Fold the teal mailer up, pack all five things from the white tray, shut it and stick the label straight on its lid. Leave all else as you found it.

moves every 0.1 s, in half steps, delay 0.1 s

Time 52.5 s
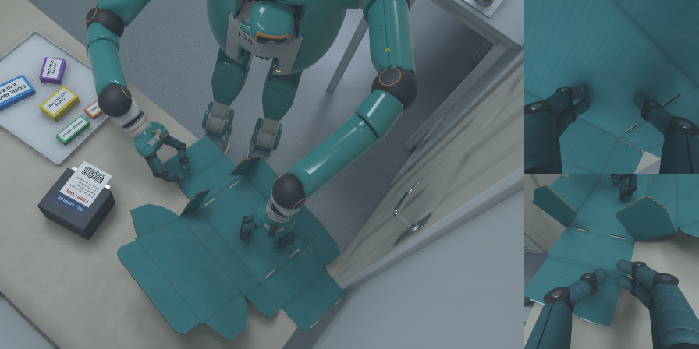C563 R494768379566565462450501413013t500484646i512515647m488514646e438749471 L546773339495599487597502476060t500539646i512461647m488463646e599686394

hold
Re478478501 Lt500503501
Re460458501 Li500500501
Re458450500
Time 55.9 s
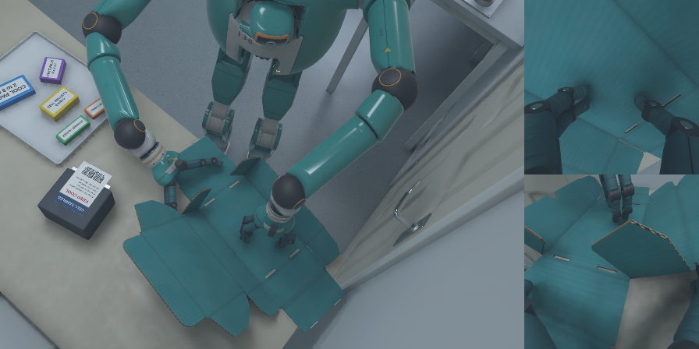C563 R509773364575551458451499413126t500398626i512602629m488602629e439741459 L546774339495599487597502476058t500539645i512464646m488463646e599686393

R534490525499502497500
R535494524496504500500e487496513 Li500499501
R533500518490510505500e487496513
R532502513487514506500e491502511
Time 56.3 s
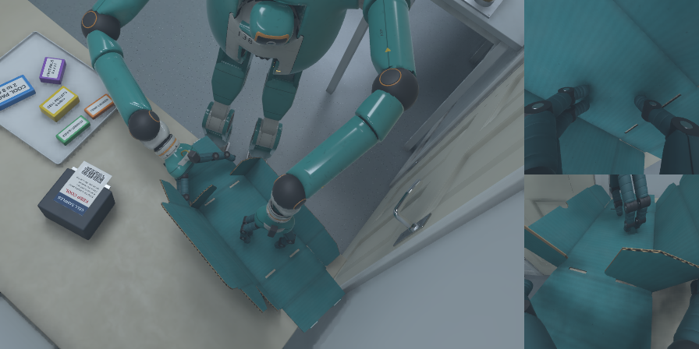C563 R517771370573550454448497415126t500398626i512603628m488602629e437740462 L547774339495599487597502475058t500539645i512464646m488463646e599686394

R527502505490516505500e500510507 Li500498501
R525500497492522505500
R526498488495530504500i500499501
R524496484496532502500 Li500497501
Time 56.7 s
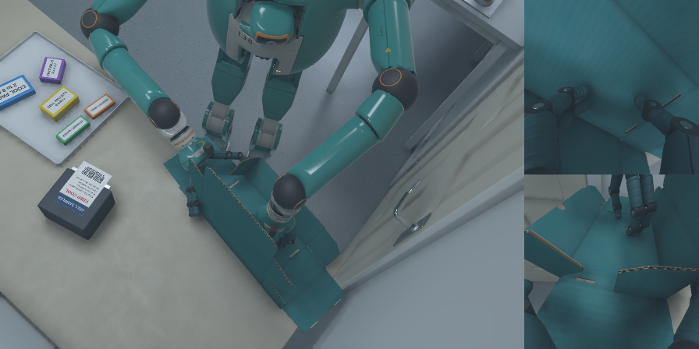C563 R522772370563549440436489424126t500398626i512603628m488602629e440746464 L547774339495599487597502475058t500539645i512464647m488463646e599686394

R516494489497520501500
Ri500498502 Lt500501501
Ri500497502 Lt500500501i500496500
hold
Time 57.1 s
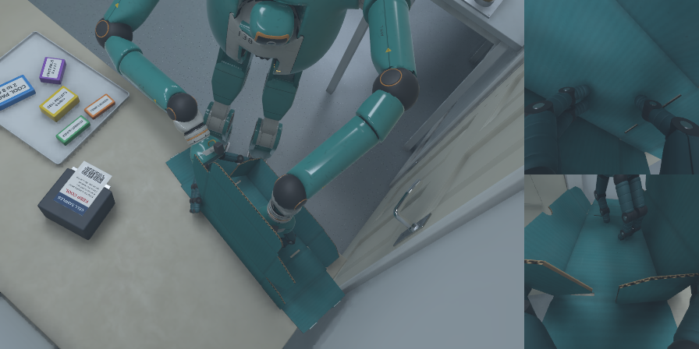C563 R524771369555548432427488433126t500398625i512604627m488602629e444751465 L547773339495599487597502475059t500539646i512464647m488463646e599686394

Ri500498502m500494504 Li500495500
R501500494507504497500m500487508
R502500492510510492500i500501500
R501500491511512490500m500489507 Lt500500501
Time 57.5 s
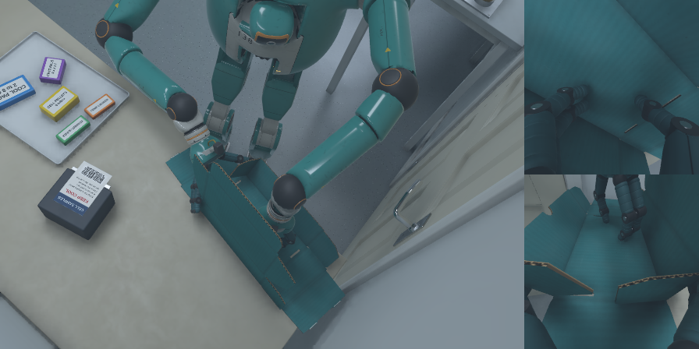C563 R524770369555548432425492434126t500398625i512604627m488595634e445752465 L547774339495599487597502475060t500539646i512462646m488463646e599686394

R498500492512510491500m500490507 Li500497501
R498502492509506494500t500505504i500493505m500499500
Rt500512509i500488508m500494502 Lt500500501
R502502497503502499500t500520513i500485510m500488505
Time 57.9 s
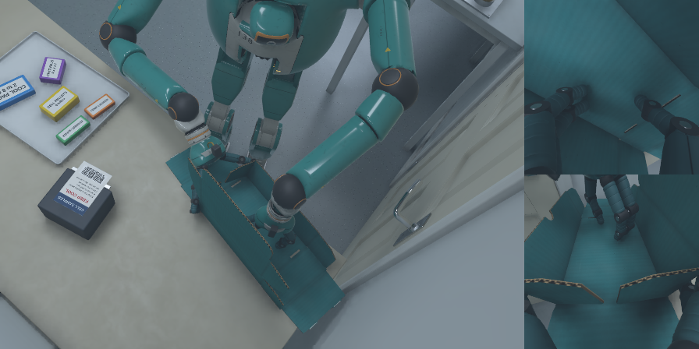C563 R524770368553549431421499438126t500399626i512601630m488589637e446753465 L547773339495599487597501475060t500539646i512462647m488463646e599686394

Rt500517511i500490507
R501504494t500512508i500494504m500490505 Li500498501
Rt500506504m500490504
Ri500497501m500490505 Lt500499500
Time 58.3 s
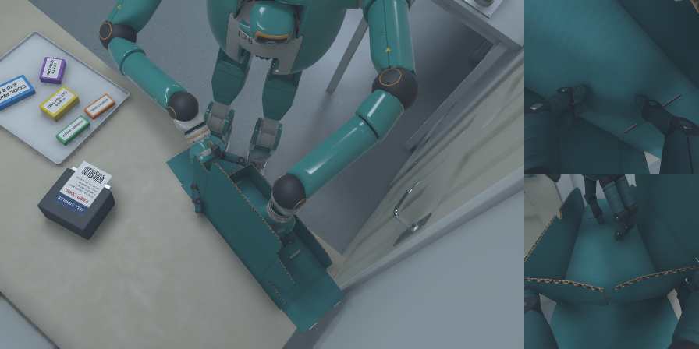C563 R523770368554549431421500438126t500411635i512592636m488584639e446753465 L547773339495599487597502475060t500540646i512462647m488463646e599686394

Rt500505503m500489505 Lt500498500
Rt500507505i500496502m500487507 Li500498500
Ri500497501
Rt500508505i500497501m500486506
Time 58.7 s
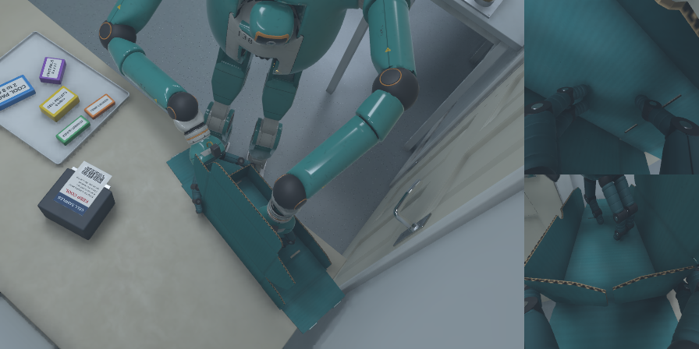C563 R523770368553549431421499438126t500412635i512589637m488582641e446753465 L547773338495599487597502475060t500540646i512462647m488463646e599686394

Rt500509505i500497501m500483507
Lt500498500
Rm500482507 Lt500497500
Rm500481507
hold
Rt500510506i500498501m500479508
hold
Rt500512506i500497501m500477508 L501510503
Rm500476508 L501470503i500499500
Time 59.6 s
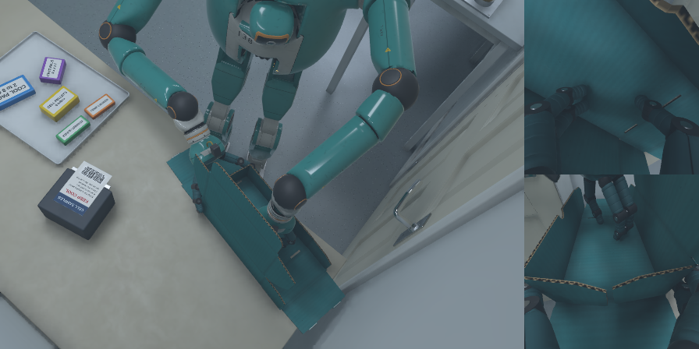C563 R523770368553549431421499438126t500412636i512586638m488581641e446753465 L547774338495599487597502475060t500539645i512461647m488463646e599686393

Rt500514507i500497502m500475509 L499424502t500497500e515452507
Rt500514507m500473509 L500390496t500500501i500501500e514434511
L502402501t500501500
L501448503t500502500
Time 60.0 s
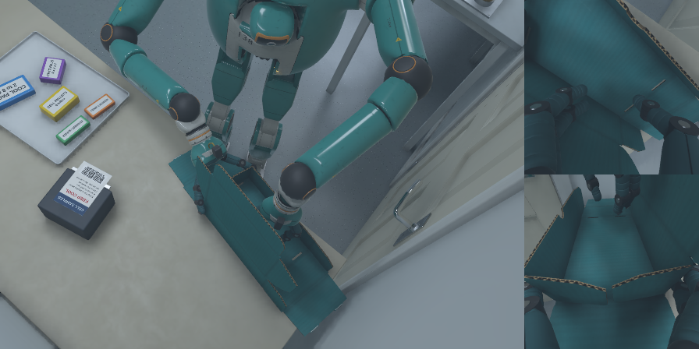C563 R524770367553549431421499439126t500412636i512585638m488581642e447753465 L547754339494599487597503475058t500537646i512461647m488463646e603675395

L500486500i500501500
Ri500499500m500472508
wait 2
Rt500514507m500471509
L500504500
